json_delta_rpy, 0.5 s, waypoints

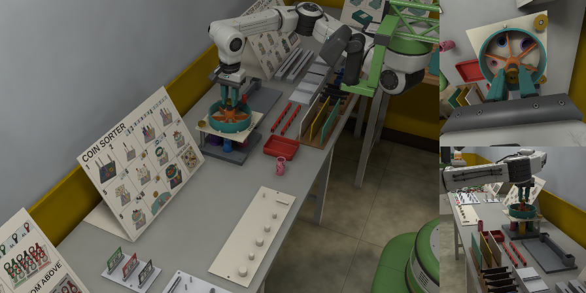R 832 176 193, 0 0 -100, 100 -1 0, 25. Base. Camera 228 1434 1098, 36 -70 -62, -89 -45 -1

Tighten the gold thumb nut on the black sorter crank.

{"arm": {"position": {"x": 0.0, "y": -0.7, "z": -0.6}, "rotation": {"roll": 0.1, "pitch": 0.1, "yaw": -64.2}, "grip": 0.17}, "base": {"forward": 0.0, "left": -0.2, "turn_left": 0.0}}
